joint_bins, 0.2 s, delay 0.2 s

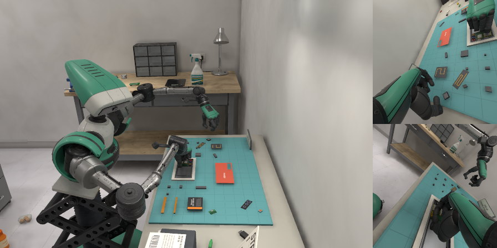R joints 88 39 -71 113 93 -62 -18, 448 31 10, 1 9 -100, 5 99 9, 0, tips 17 40 106, 19 50 107, 7 45 63, -10 43 56, -22 42 51. L joints 125 68 -103 90 117 -64 -34, 585 298 69, 0 0 -100, -62 78 0, 16, tips 17 -25 107, 17 -69 107, 6 -44 74, -10 -40 66, -21 -39 60. Torso joints 139. Base. Camera 583 -1165 752, -8 91 -40, 100 6 -4

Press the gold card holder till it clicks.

132 126 131 127 132 122 131 0 128 128 128 128 128 128 128 128 128 128 128 128 128 128 128 128 128 128 128 128 128 128 42 128 128 128 128 128 128 128 128 128 128 128 128 128 128 128 128 128 128 128
